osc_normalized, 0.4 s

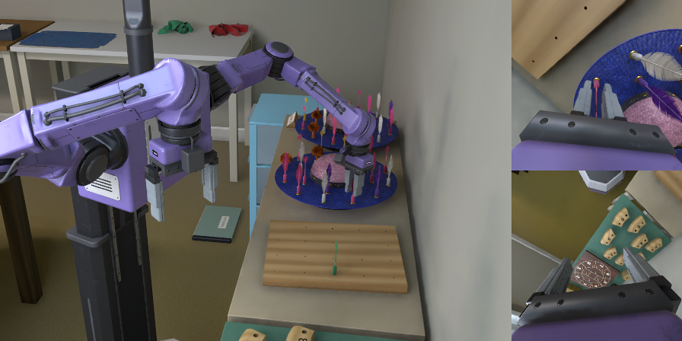R 402 -331 439, 0 0 -100, 39 92 0, 94. L 428 460 95, 0 0 -100, -92 39 0, 22. Base. Camera 958 -1064 965, -44 78 -45, 87 49 0

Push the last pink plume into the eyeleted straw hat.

[0.000, 0.000, 0.000, 0.000, 0.000, 0.000, -1.00, -0.003, -0.001, 0.427, 0.000, 0.000, 0.000, 0.53, 0.000, 0.000, 0.000]
